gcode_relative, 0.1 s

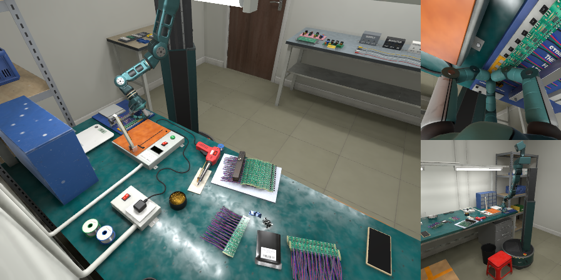R 236 -254 766, -11 11 -99, -73 -68 0, 3, tips 0 -11 137, 8 5 136, -8 5 135. Base. Camera 1396 -67 1560, -74 14 -66, 19 98 0

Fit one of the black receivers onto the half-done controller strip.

G91 G1 X0.0 Y0.0 Z0.0 A0.0 B0.0 C0.0 S1.3
M100 (thumb) 0.0 3.2 0.0
M100 (index) -3.9 -2.0 -0.1
M100 (middle) 3.0 -2.0 -0.1
